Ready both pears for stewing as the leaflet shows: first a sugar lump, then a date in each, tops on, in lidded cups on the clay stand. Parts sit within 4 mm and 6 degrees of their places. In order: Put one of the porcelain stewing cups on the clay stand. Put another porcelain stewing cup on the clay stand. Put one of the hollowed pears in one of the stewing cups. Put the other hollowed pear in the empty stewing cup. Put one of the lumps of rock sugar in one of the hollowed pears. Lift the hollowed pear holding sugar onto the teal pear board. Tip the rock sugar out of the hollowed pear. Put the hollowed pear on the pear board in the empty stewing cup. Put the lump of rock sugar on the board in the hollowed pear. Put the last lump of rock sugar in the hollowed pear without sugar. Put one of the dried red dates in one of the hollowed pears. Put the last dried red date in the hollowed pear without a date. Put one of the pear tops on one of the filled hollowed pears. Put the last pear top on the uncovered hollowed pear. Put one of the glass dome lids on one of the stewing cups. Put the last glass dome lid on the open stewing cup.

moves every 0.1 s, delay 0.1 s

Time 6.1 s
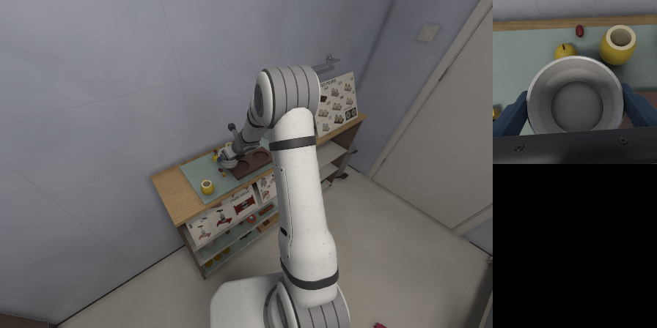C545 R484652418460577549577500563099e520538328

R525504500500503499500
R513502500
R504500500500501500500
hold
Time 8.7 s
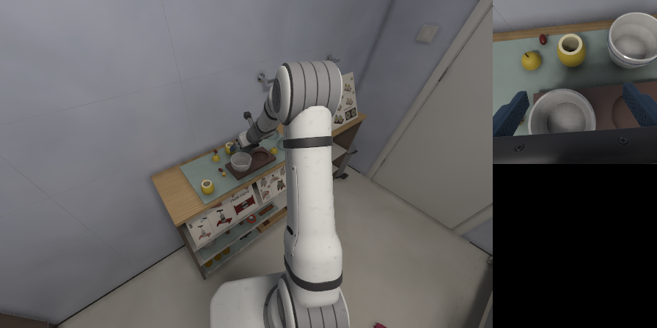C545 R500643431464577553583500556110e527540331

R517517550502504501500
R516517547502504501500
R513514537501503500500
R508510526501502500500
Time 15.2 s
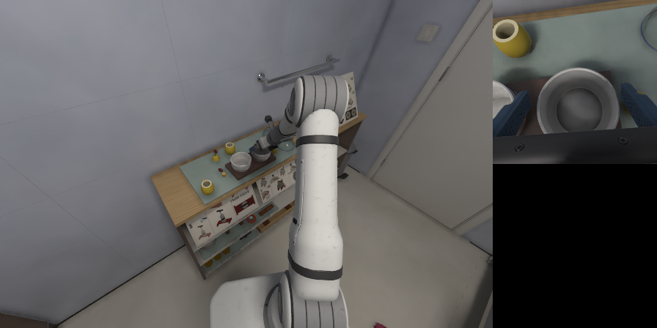C545 R520651437464576554583501555101e537545338

R463490505500498500500
R455499507500497500500
R453504507500497500500
R454507506501497500500
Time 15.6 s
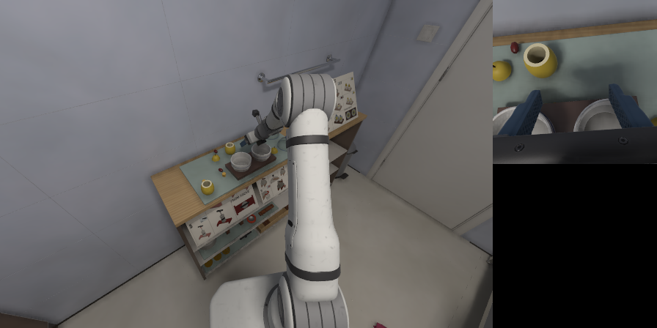C545 R502648440461576552581501559078e528545338

R457506505501497500500
R467504504
R478503503500499500500
R489501502
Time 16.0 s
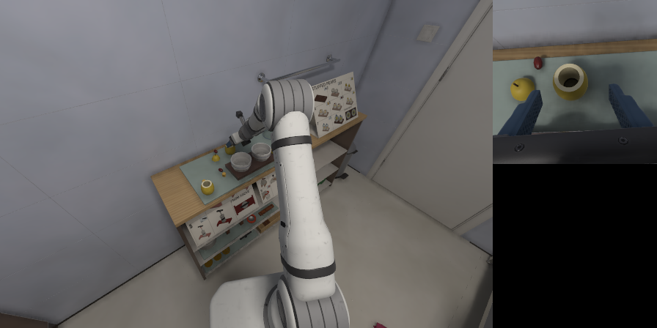C545 R487650442460576551579500561078e521548340

hold
hold
hold
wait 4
R497507504
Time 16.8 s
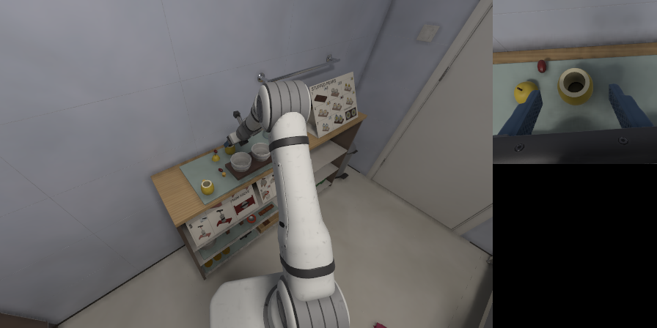C545 R486650442460576551579500561078e521549340

R494514508
R491518511
R490517511
R491514509
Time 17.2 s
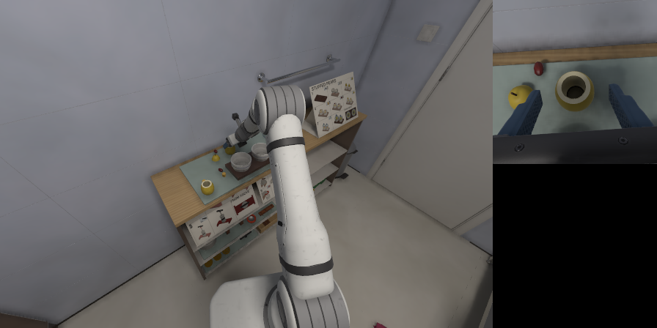C545 R484656445460576551579500561078e519553344

R494511507
R497505504
hold
hold
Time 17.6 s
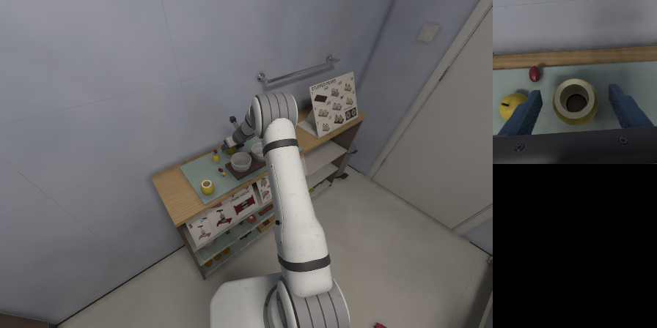C545 R481660448460576551579500561078e518558347

R501499500500500500471
hold
hold
hold
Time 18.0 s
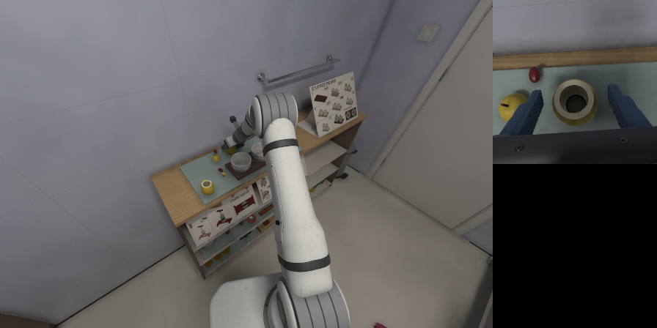C545 R481660448460576551579500562071e518558347

hold
hold
hold
hold
hold
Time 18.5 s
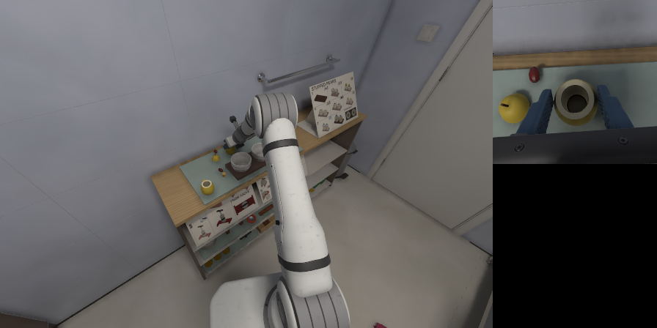C545 R481660448460576551579500561051e518558347

hold
R501488499
R503475499
R514464496500502500500
R525461492500504500500
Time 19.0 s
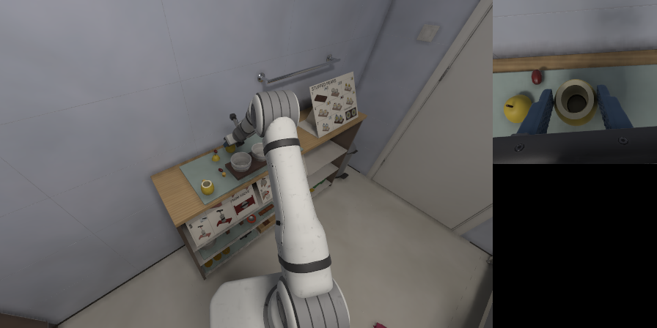C545 R482655448460576551579500562051e518555345

R535462489500505500500
R541467488500505500500
R545474487500506500500
R548480486500506500500
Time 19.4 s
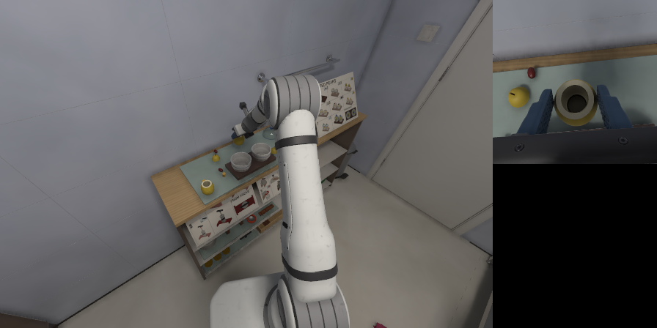C545 R498638443464576554583500555051e527541333

R548492486500506500500
R545506487500506500500
R534526490500505500500
R522538493500505500500
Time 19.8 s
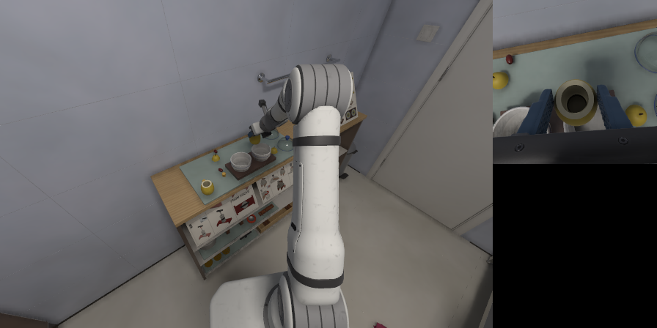C545 R518637437469575558588500547051e535538330

R511537497
R505526499500502499500
R501514499
hold
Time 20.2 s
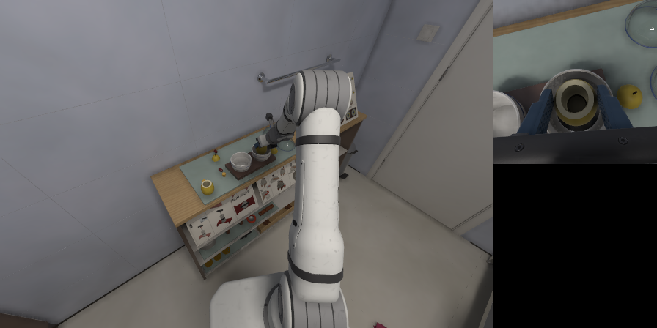C545 R522651436472576559590500544051e536543335

hold
hold
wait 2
R499499500
hold
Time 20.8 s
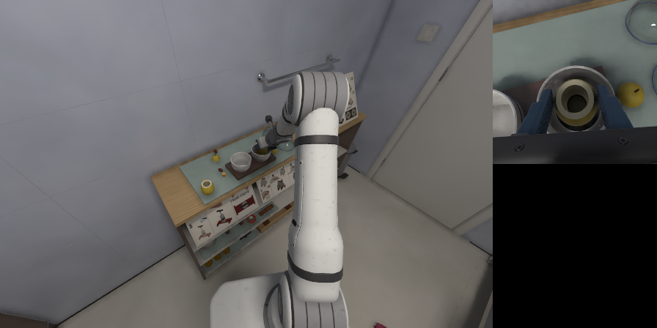C545 R522652436472576559590500544051e536543335

hold
hold
R501505499499500501500
R501510499
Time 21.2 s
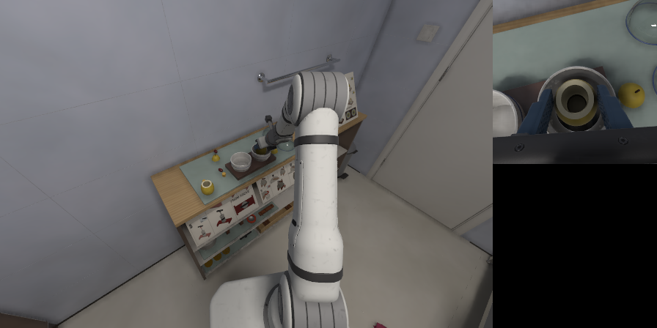C545 R522652436472576559590500544051e535543335

R501511500
R500509500500500500509
R500506499
hold
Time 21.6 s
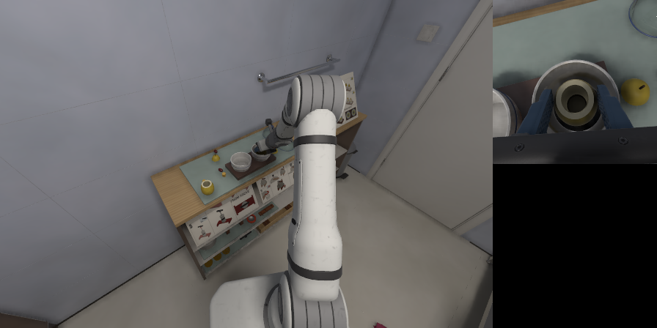C545 R522657436471576558590501544059e536545338

hold
hold
hold
R500489500
R498478498500500500518
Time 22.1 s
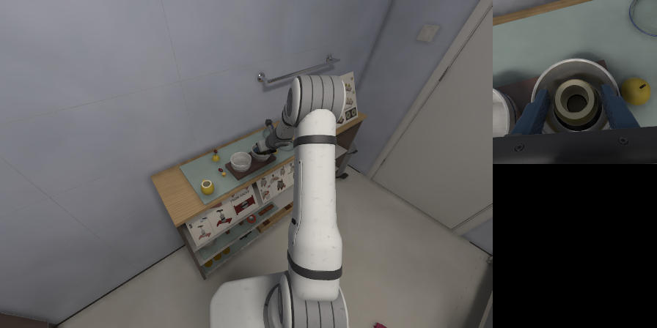C545 R522655435471576558590501544060e536544336

R490473489500498500500
R480477479499496500500
R471486470499494500500
R466496464499492499500
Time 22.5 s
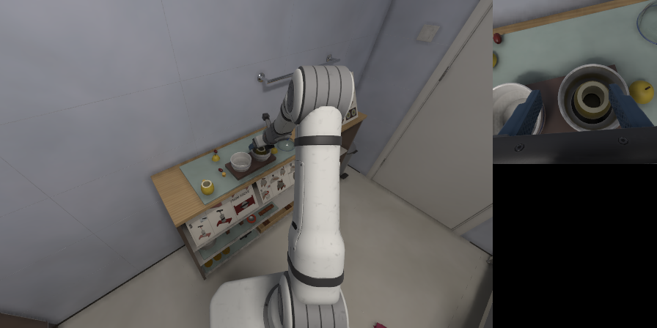C545 R514646427468577556588501548078e533537328

R464501462499491499500
R463503461499490499500
R463504461499488500500
R464504461499488500500
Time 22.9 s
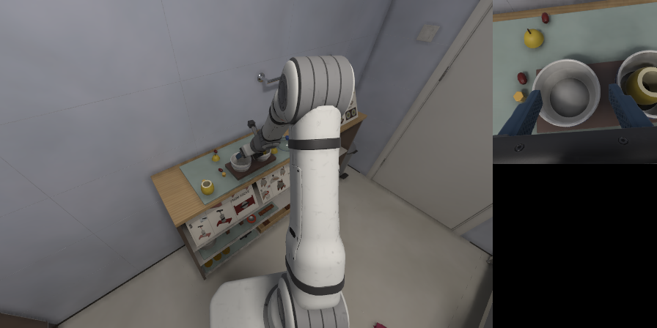C545 R500647413463578551581500559078e528533322

R464504461499488499500
R464503461499488499500
R464504461499489499500
R464504461499490500500
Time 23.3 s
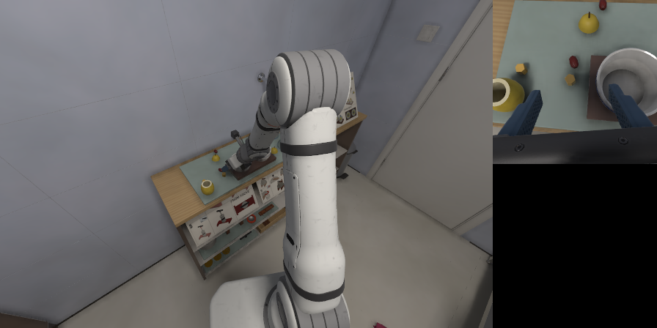C545 R482648394455579542568500573078e522529315

R465504462499491500500
R467503465500492500500
R474503472500494500500
R483502480
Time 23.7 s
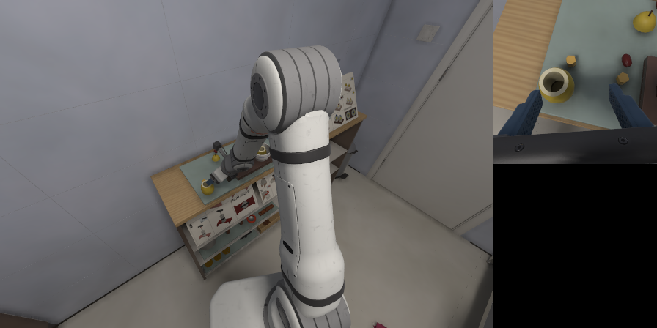C545 R469650381451579537560500580078e517527311

R492501490499499500500
R497500497
hold
hold
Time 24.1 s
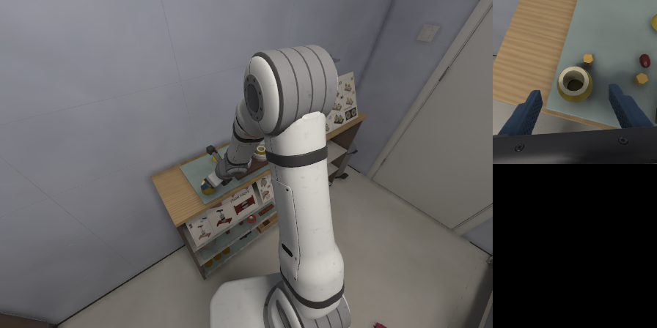C545 R466650377451580535558500581078e515527309

R496506502
R491513505
R487518508
R487519508
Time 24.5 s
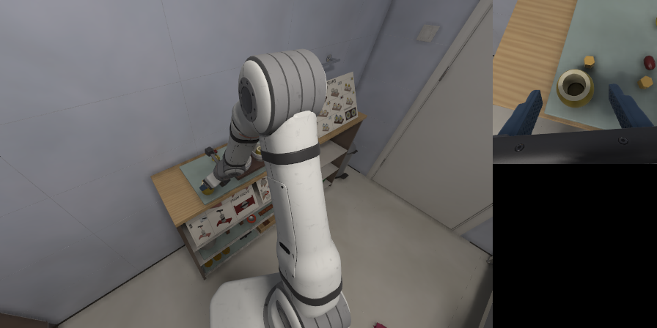C545 R463654379451580535558500581078e513529312

R490516506
R493511505
R496505503
hold
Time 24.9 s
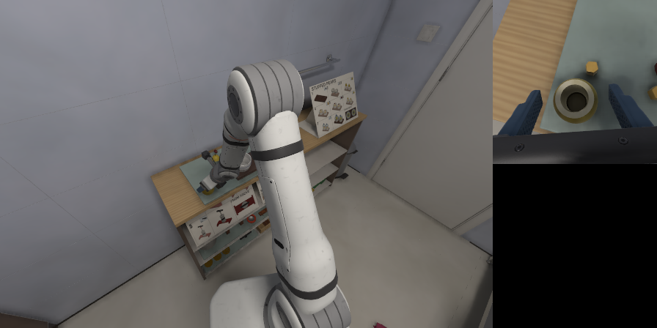C545 R459660381451580535558500581078e508534318

hold
R501500500500500500472
hold
hold
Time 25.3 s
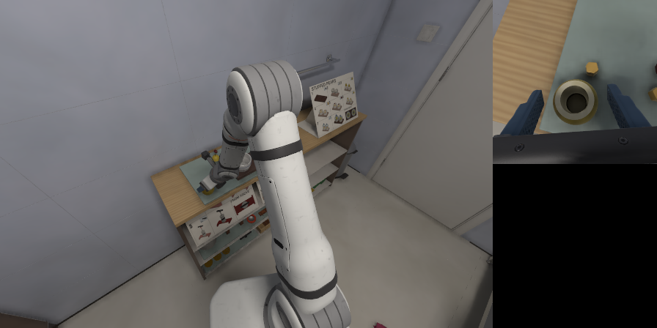C545 R459660382451580535558500581065e508534318

hold
hold
hold
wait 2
R500489500500500500497
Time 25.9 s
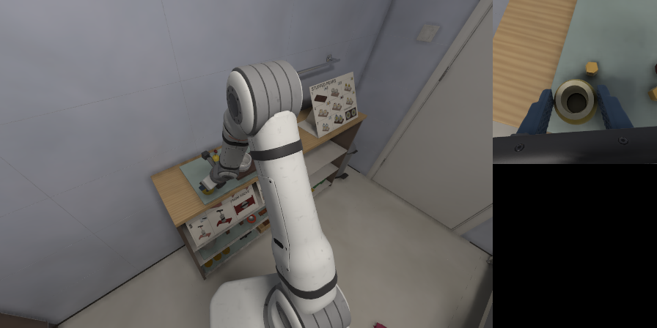C545 R459660382451580535558500581051e508534319

R502477502
R510467509501502500500
R518463517500504500500
R525465525500506500496
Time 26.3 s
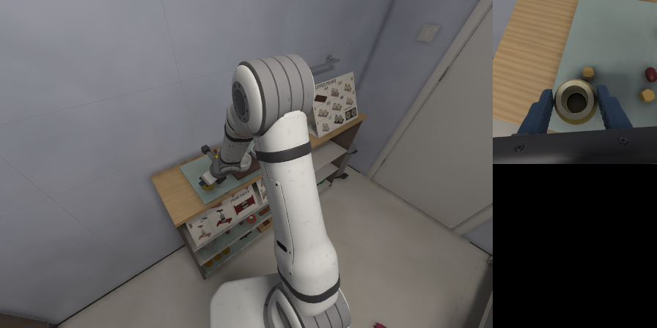C545 R461652383451579536559500581050e512530313

R530471529500507500509
R532477532500508500490
R534480534500508500500
R535484535500508500500
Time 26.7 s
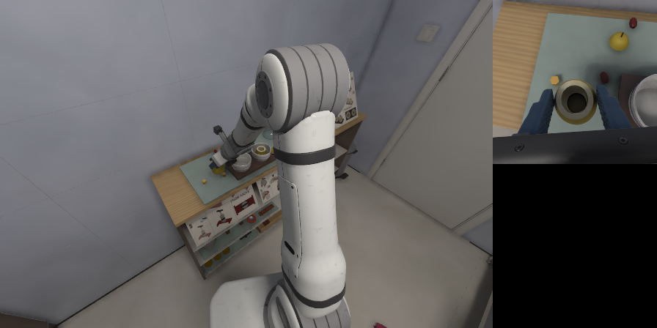C545 R475638397455579541568500573048e521526310

R535489534500509500506
R523496523
R508499508
hold
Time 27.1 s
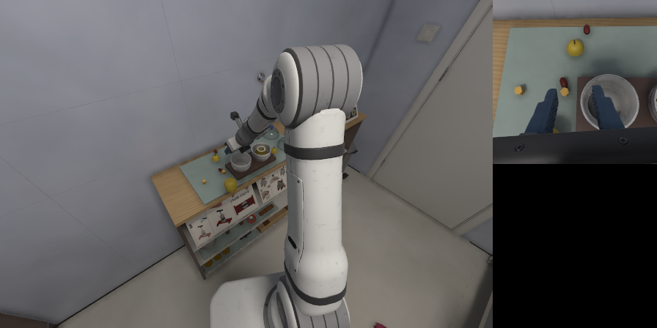C545 R487634408459579545574501567040e524528313

R500500500
hold
R500500500
hold
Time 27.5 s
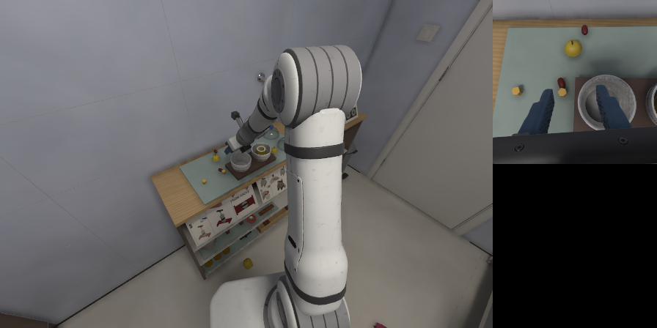C545 R487634408459579545574500567049e524528313

hold
hold
hold
hold
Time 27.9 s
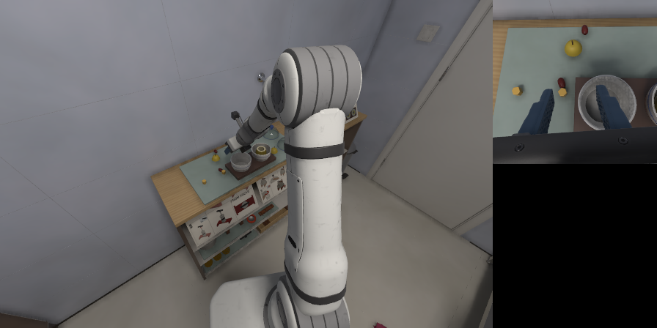C545 R487634408459579545574500567049e524528313

hold
hold
hold
hold
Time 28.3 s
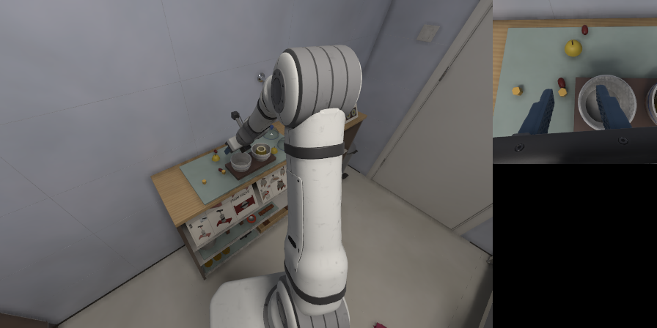C545 R487634408459579545574500567049e524528313

hold
hold
hold
hold
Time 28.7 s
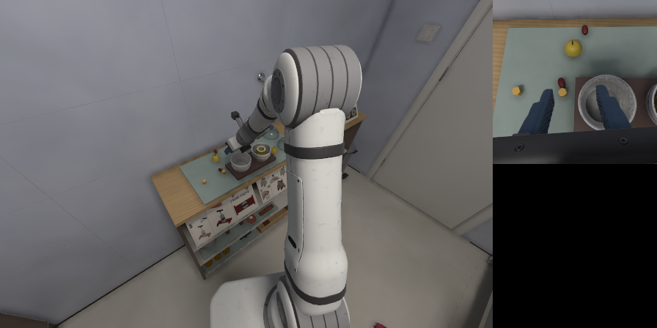C545 R487634408459579545574500567049e524528313

hold
hold
hold
hold
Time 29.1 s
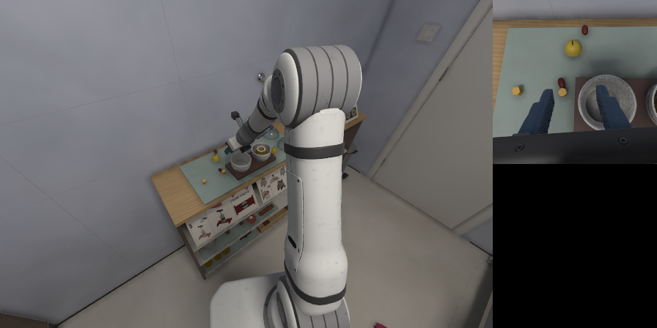C545 R487634408459579545574500567049e524528313

hold
hold
hold
hold
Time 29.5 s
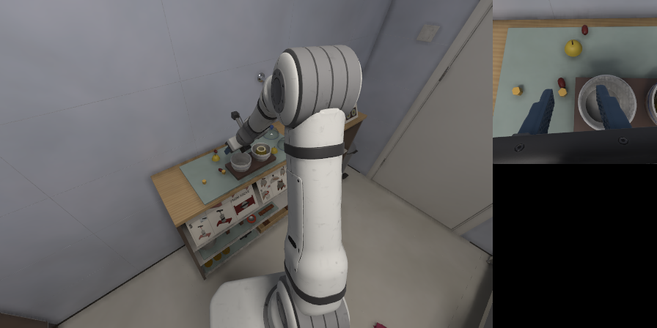C545 R487634408459579545574500567049e524528313

hold
hold
hold
hold
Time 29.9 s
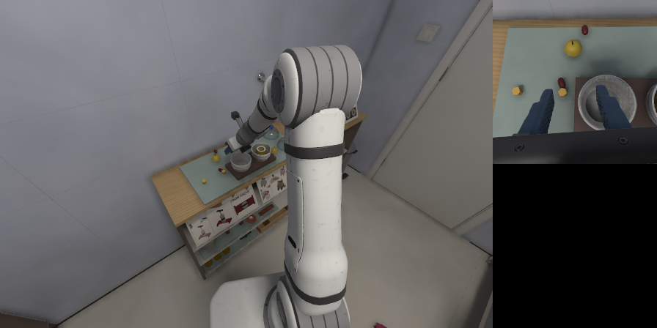C545 R487634408459579545574500567049e524528313

hold
hold
hold
hold
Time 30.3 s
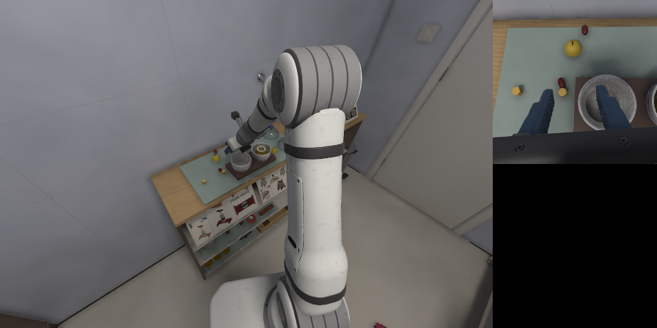C545 R487634408459579545574500567049e524528313

hold
hold
hold
hold
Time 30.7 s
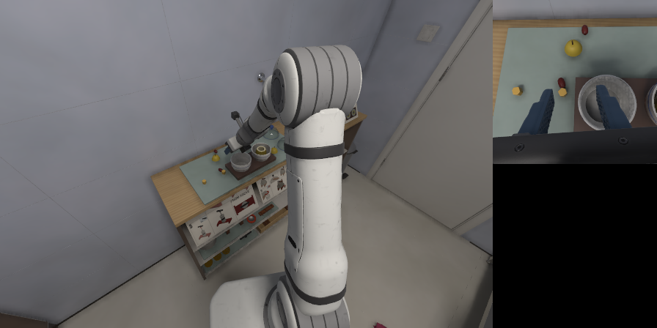C545 R487634408459579545574500567049e524528313

R506498490499500500540
R513496478499500499540
R521494466498500498540
R526493458497500497540
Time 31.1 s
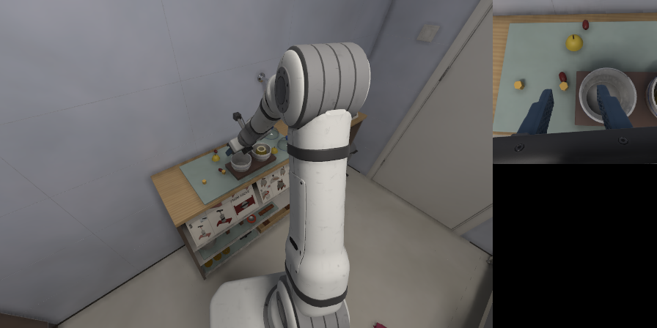C545 R490634404460580544574501567055e526526309

R529493455496501496540
R529493453496501496532
R529494453495500496500
R529494453495500496500
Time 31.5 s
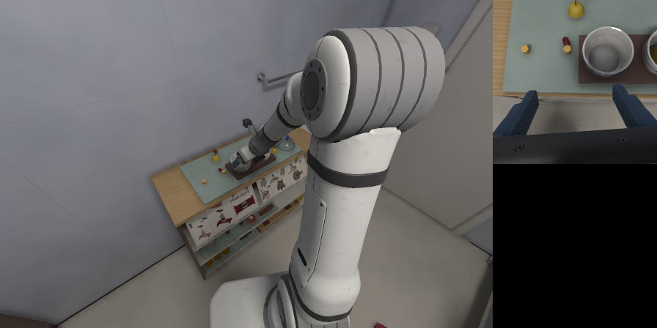C545 R503630382464584540575500566096e531518288

R529494454495501495500
R527494456496501496500
R522495465497500497500
R515497476
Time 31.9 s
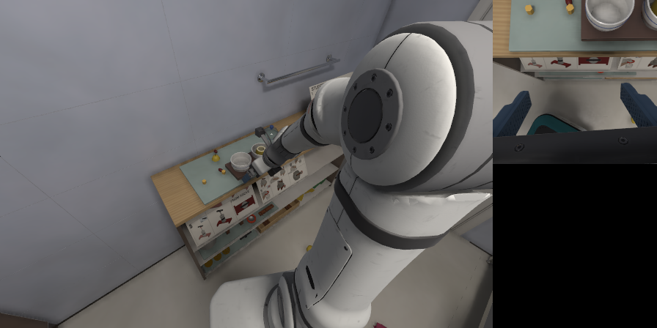C545 R513628365469588536576500565105e533516274

R508499488
hold
R500500500
hold
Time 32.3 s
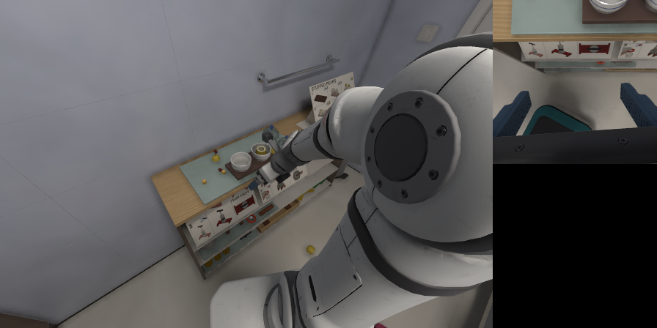C545 R517627358470589535575500566105e533516267

R501500500499501500475
R504501505498504501500
R508503510497507503500
R513505516495511504500
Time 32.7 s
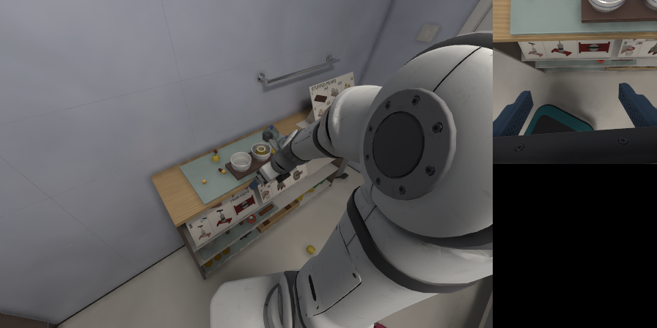C545 R518627359470589534577501564096e533516268

R518506520493514505500
R520507521493516506500
R521508521493516506500
R521509521493516506500
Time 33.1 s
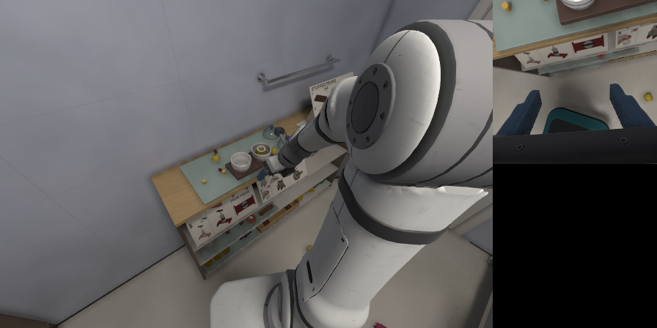C545 R525630367470590532587513547080e535517278

R522510521493516506500
R523511520493516506500
R524511519494516506500
R525512519494516506500
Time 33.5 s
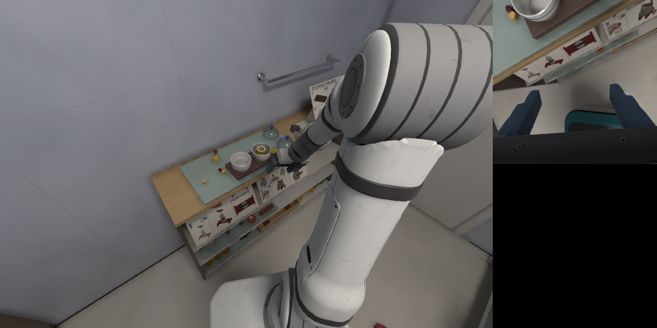C545 R536635377468590529594527520080e540520294

R526513519493516506500
R527514518493516506500
R527515517494516507500
R528515516494516507500
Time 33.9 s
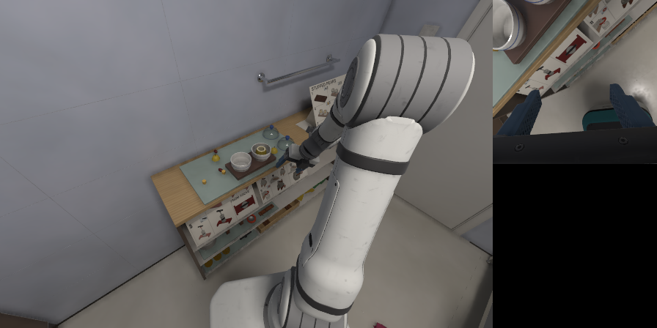C545 R546640384467590528593536497080e545524303

R528516515494516506500
R529517515494516506500
R529518514494516507500
R530520513494515507500
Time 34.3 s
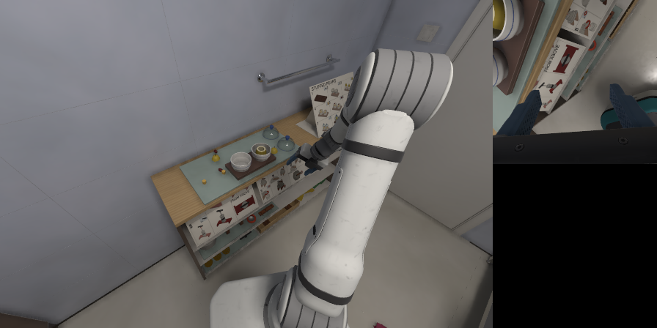C545 R560648391464589528584545468080e556532316

R530520512494515506500
R531521511494516507500
R531522510494516507500
R531523509494516507500
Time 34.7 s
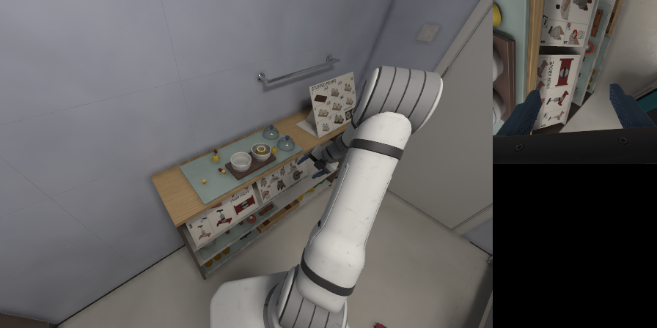C545 R573657396460587529568549446080e566541324

R531523508493516507500
R532525506494516507500
R532526505494516507500
R531526504494515508500
